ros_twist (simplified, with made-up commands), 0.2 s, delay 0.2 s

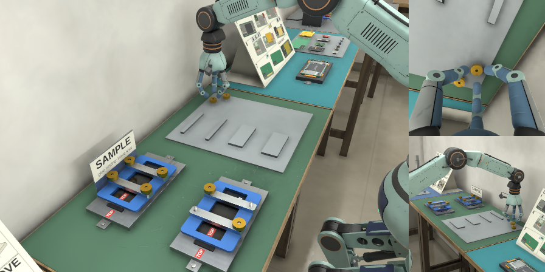R 608 -111 43, 0 0 -100, 98 -19 0, 33, tips 0 -25 146, 21 12 146, -21 13 146. Base. Camera 137 805 554, 40 -73 -56, -88 -47 -2

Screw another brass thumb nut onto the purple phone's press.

twist: {linear: {x: 0.000, y: 0.000, z: -0.031}, angular: {x: 0.00, y: 0.00, z: 0.00}}
gripper: {position: 0.033}
thumb: {thumb_x: 0.000, thumb_y: 0.000, thumb_z: 0.000}
index: {index_x: 0.000, index_y: 0.000, index_z: 0.000}
middle: {middle_x: 0.000, middle_y: 0.000, middle_z: 0.000}
cmd_vel: {linear: {x: 0.000, y: 0.000}, angular: {z: 0.00}}
